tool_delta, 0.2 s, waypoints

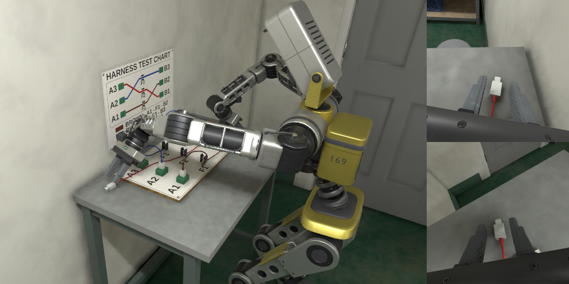R 150 700 1424, 53 70 48, 67 0 -74, 36. L -305 700 993, -50 71 -50, -71 0 71, 36. Base. Camera 746, 3 48 88, 100 -6 0

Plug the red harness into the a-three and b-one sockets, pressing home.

R482499515501500499500 L483500515499500500500 B500500500
